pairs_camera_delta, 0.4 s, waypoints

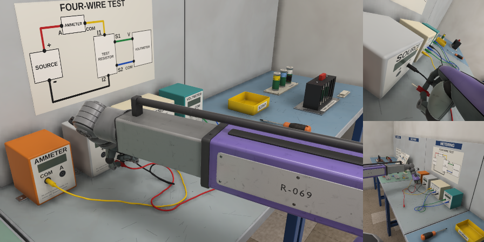R -169 128 921, -13 86 49, 61 -32 72, 0, tips 17 38 104, 20 56 103, 7 32 70, -8 28 64, -17 31 57. Base. Camera 532, 0 -92 -40

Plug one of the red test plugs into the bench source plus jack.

position x=-3 y=-1 z=+3 rotation rx=+0.0 ry=-0.4 rz=-0.2 thumb thumb_x=+4 thumb_y=+22 thumb_z=-19 index index_x=+4 index_y=-19 index_z=-16 middle middle_x=+0 middle_y=+0 middle_z=+0 ring ring_x=+0 ring_y=+0 ring_z=+0 little little_x=+1 little_y=+0 little_z=+1 | base forward=+0 left=+0 turn_left=+0.0
